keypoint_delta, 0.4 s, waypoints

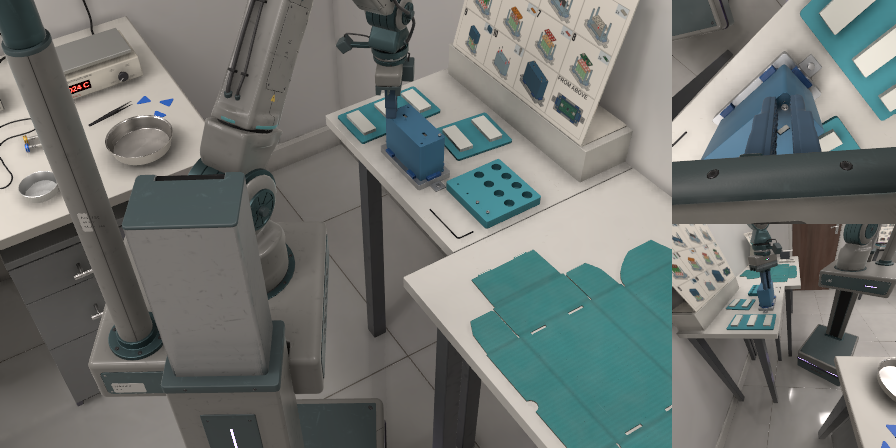R 49 986 1310, 1 100 1, 14 -1 99, 11. Base. Camera 1899, -4 70 71, 100 6 0

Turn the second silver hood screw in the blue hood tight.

R500500500526501507475501491 B500500500
